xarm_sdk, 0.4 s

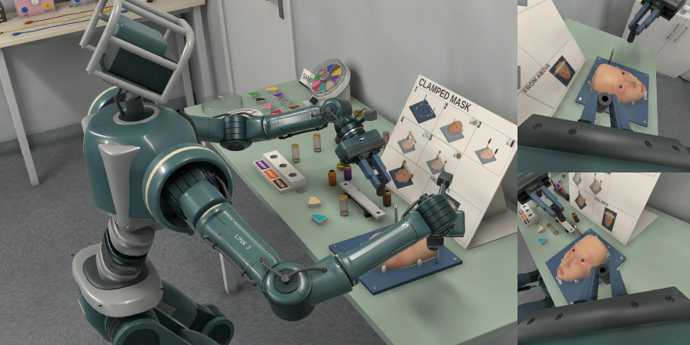R 487 -441 140, 45 60 -66, 80 -60 -1, 20. L 533 -188 132, 6 -79 -61, -100 -7 0, 21. Base. Camera -358 -1494 1024, 36 81 -47, 89 -45 -11
right.set_servo_cartesian([487.1, -441.1, 140.2, -179.5, -48.9, 52.6])
right.set_gripper_position(152)
left.set_servo_cartesian([533.0, -187.7, 131.6, -179.9, -52.1, -86.0])
left.set_gripper_position(161)
base.move(0.0, 0.0, 0.0)

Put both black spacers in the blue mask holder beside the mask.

right.set_servo_cartesian([504.4, -444.9, 132.6, -180.6, -51.4, 64.7])
right.set_gripper_position(0)
left.set_servo_cartesian([533.3, -187.7, 131.6, -179.9, -52.0, -85.9])
left.set_gripper_position(0)
base.move(0.0, 0.1, 0.0)
